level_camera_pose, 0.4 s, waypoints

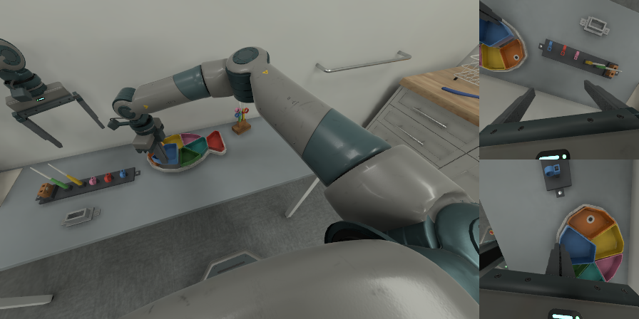R -306 522 397, 0 100 0, 2 0 100, 2. L -584 411 432, 0 100 1, -71 1 -71, 128. Base. Camera 601, 0 79 61, 100 0 0
R424630349500600500502500600002 L354603358500600501429501429128 B500500500

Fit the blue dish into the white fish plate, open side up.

R424632349500600500502500600000 L354603358500600500429500429128
